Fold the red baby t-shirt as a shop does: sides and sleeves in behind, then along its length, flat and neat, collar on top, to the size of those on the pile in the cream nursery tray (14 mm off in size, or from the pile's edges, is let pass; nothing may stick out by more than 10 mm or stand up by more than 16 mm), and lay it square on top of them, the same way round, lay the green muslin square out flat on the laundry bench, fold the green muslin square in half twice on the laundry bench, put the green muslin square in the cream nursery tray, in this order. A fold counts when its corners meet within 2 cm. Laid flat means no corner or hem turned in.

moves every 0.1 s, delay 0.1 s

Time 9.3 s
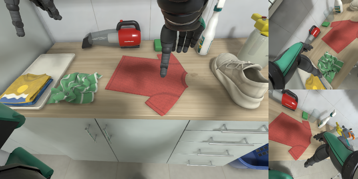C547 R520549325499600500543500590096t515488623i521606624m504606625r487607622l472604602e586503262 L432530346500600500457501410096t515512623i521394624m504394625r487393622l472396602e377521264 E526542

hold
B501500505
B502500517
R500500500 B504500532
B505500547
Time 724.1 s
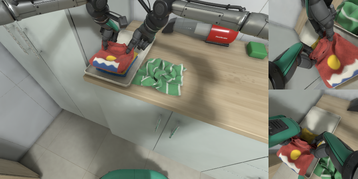C552 R493582368440575472512543589003t516539623i523557625m506558624r490543556l478542551e581532300 L468583376464593494452476416003t516461623i524443625m506443625r490457556l478459551e415527298 E500546

R501504503505498499500t501510497i499494498m500495499r500499502l500499501 L502503504t500491497i498505498m500505497r500501502l500500501
R501504503504498499500t500501499i500500499m499500500r500499504l500499502 L502503504t499499499i499500499m500500499r500502506l501501503
R501504503504499500500t499495501i501503500m500503501r500496507l501498507 L502502503501500499500t499505501i500498500m500496500r500501506l500501505
R501503503504499500500t499494501i501503500r500498508l501499505 L502502503t499505501i500498500r500502508l500501504
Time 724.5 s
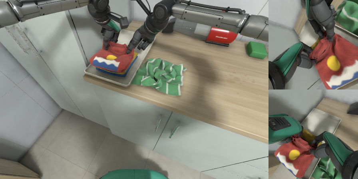C552 R494584370441577475510538592004t516538624i523557625m506558625r490542558l478541552e581533299 L469584378464593494452476416005t516462624i523442625m506443625r490458558l478459552e417528299 E500546

R501502502504500500500t499492501i501506500m500505500 L502501502502500499500t499508501i500495500m500494500
R501502502504501500500i500504500m500503500l500500502 L502501502502500499500i500497500m500497500l500500502
R501501502504501500500t500494500i500505500m500505500 L501501502502500499500t500508500i500495500m500495500
R500500502504501499500t500498500i500502500m500502500r500500501 L501500502502500498500t500502500i500498500m500498500l500500502
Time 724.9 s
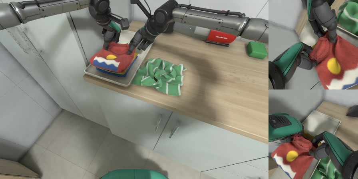C552 R494585371441578479510532594017t515530624i524563625m506563625r490540565l479540557e583534299 L470585379466594496452479415017t515470625i523437625m506437625r490460565l478460556e417529299 E500546

R500500502504501499500t500496500i500504500m500505500l500500501 L501500502502500498500t500503500i500495500m500495500
R500500502503501500500t500498500i500502500m500502500 L501500502502500499500t500501500i500497500m500498500
R501501502503500500500t500495500i500505500m500505500 L501500502502500499500t500504500i500495500m500495500
R501501502502500500500t500498500i500502500m500503500l501499501 L501500502t500502500i500498500m500498500l501501501
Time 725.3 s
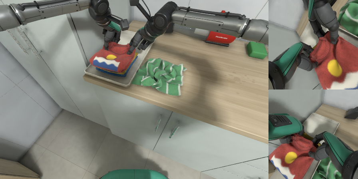C552 R494586373442580485511527596025t515526624i524567625m506567625r490540566l478540559e583533299 L471586380468595499451482414026t515474625i524433625m506433625r490460566l478460558e417529299 E500546

R500501502502500500500t500495500i500505500m500508500 L501500502501500499500t500506500i500495500m500494500
R500501503502500500500t500498500i500502500m500505500 L502500503501500499500t500502500i500498500m500498500
R500501502502500500500t500494500i500506500m500510501 L501500503501500499500t500506500i500494500m500494500
R500501502502500500500t501497500i500502500m500506501 L502500502501500499500t500502500i500498500m500499500
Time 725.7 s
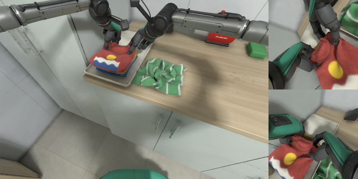C552 R494586374442580487511523597034t514522624i524571625m506571624r490540566l479539560e583534299 L471586382469595500451484414035t515478625i524428625m506428625r490460566l479461559e417530299 E500546

R500501502t501494500i500506500m500511501 L502500502501500499500t500507500i500494500m500494500
R500501503501500500500t500498500i500502500m500507501 L502500502t501502500i500499500m500499500
R500501503502500500500t500494500i500506500m499511500 L501500503501501499500t501507500i500494500m500493500
R500501503t500497500i500502500m499506500 L501500503t500501500i500499500m500499500
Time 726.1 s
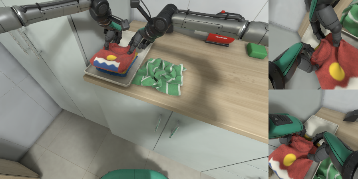C552 R495586375442581489511521597045t515518624i524577625m507579625r490540566l479539560e583534299 L472586383470595502451486414045t515483625i524424625m506423625r490460566l479461559e417530299 E500546

R501501503501500500500t500494500i500506500m499510500 L501500502501500499500t500506500i500493500m500493500
R500501502501499500500t500497500i500503500m499506501 L502500502t500502500i500498500m500499500
R500500502501499500500t500494500i500506500m500509501 L502500503501500499500t500507500i500493500m500493500
R500500503501500500500t500497500i500503500m500506501 L502500503t500502500i500499500m500499500
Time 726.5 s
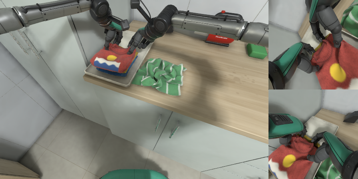C552 R495586376442581491510519598056t515513624i524582625m506586625r490540566l479539560e583534299 L473586384472596503450488414054t515487625i524418625m506418625r490460566l479461559e417530299 E500546

R500501504502500500500t500494500i500505500m500508500 L501500503500500499500t500507500i500494500m500493500
R500501503t500497500i500503500m500505500 L501500502500500499500t500502500i500498500m500498500
R500500502501499500500t500495500i500505500m499507500 L501500502500500499500t500507500i500493500m500493500
R500500503t500496500 L501500502500500499500t500506500i500494500m500495500
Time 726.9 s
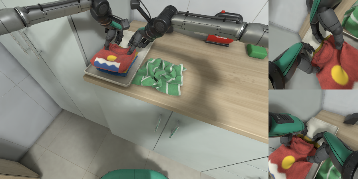C552 R495586377442581492510516598066t515507624i524587625m506591625r490540566l479539560e583535299 L473586385473596504450489414064t515493625i524414625m506413625r490460566l479461559e418531300 E500546

L501499502
R500501500500500501500m500502500
Rm500501500 L500500500
Rm500500501
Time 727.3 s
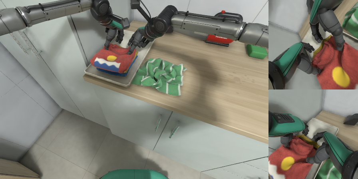C552 R495586378442581493509516598073t515504624i524590625m506595625r490540566l479539560e583535299 L474586386474596503450489414075t515498625i524408625m506408625r490460566l479461559e419531300 E500546

R500500500m500499501
Rt500496500i500504500m500502500 Lt500503500i500496500m500496500
R501500501500501499500 L502500501501503500500t500504500m500495500
R501501503501503498500m499503500 L505500501502507501500m500496500
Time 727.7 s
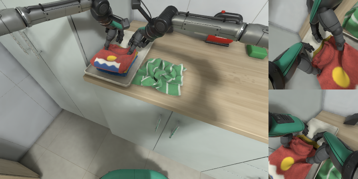C552 R495586378441581493509516598076t515502625i524592625m507594625r490540566l479539560e583535299 L474586386474596504449490414079t515500625i524406625m506406625r490460566l479461559e419531300 E500546

R501501504501503499500t500496500i500504500m499505500 L505501501501507502500t500505500i500496500m500495500
R501501503500503499500 L504501501500506502500
R502502503t500496500i500504500m499507500 L504501502499504502500t500504500i500496500m500496500
R501501502499501500500t500497500m500502500e498497501 L503502501498503502500t500503500i500497500m500497500
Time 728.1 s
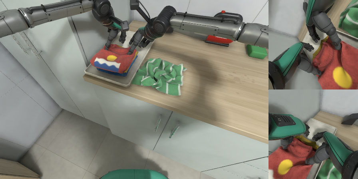C552 R495587380443582496514514598085t515497624i524596625m506599625r490540566l479539560e582535299 L476586387472596508442489420090t515506625i524401625m506401626r490460566l479461559e420532300 E500546

R501503501496501502500t500497500i500503500 L501504501496501503500
R501504501493501503500t500497500i499503500m500501500 L500505501494500504500t501502500i500498500m500497500
R501507502490501503500m500501500 L501506502491499504500
R501508502489501504500t500497499i500503500m500502500 L501507503489499504500t500502500i500498500m500497500
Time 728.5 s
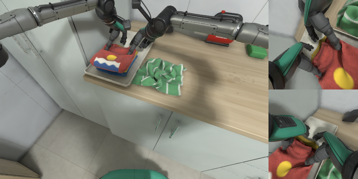C552 R496589380440580490515522596093t515493625i524601625m506601625r490540566l479539560e581535300 L476588387467595501441480422096t515509624i524396625m507398626r490460566l479461559e424532302 E500546

R501508502490501504500i500502500 L501506502491499504500
R500506501492501503500i501500500m501500500 L501504501493500504500t500499500i500501500m500501499
R500503499494500502500i500499500 L500503499496500503500t500499500
R499501499496499501500t500503501i500497500m500497500 L499502498497500502500t500498501i500499500m500502500
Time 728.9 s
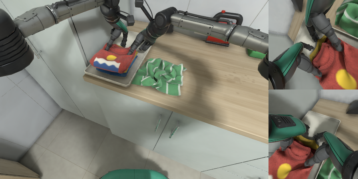C552 R496592380436574480514537592096t515490623i524602625m506602625r490540566l479539560e577538301 L476590387463592488443467424096t515509624i523398625m507397625r490460566l479461559e436533304 E500546

R498500499497499501500t500507502i500498501 L498501498t500495501i501499500m500502501
R499501498498499500500t500505501i500497500m499497500 L499501498498501502500t500497501i501496499m500503501
R500501498498498500500t500504501i500498500m500499500 L499501498498502502500t500494501i501500500m500503500
R500501498498498500500t500508501i500496500m500497500r500500498l500501498 L500500498t500492502i500503501m500504500r500500498l500500498
